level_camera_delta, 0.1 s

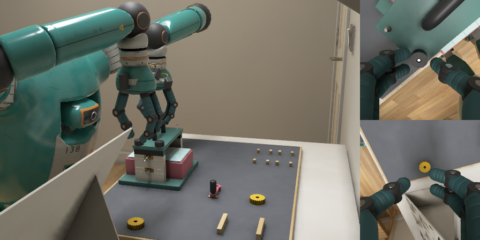R -95 275 886, 0 100 0, 86 0 -51, 24, tips 0 -21 146, 12 20 146, -12 20 147. L -71 334 1208, 0 100 0, -90 0 -44, 25, tips 0 22 146, 12 -20 147, -12 -21 147. Base. Camera 1285, -1 27 96, 100 2 0

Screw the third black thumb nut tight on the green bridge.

R500500500500500500501t500500500i500500500m500500500 L500500499500444500499t500500500i500500500m500500500 B500500500
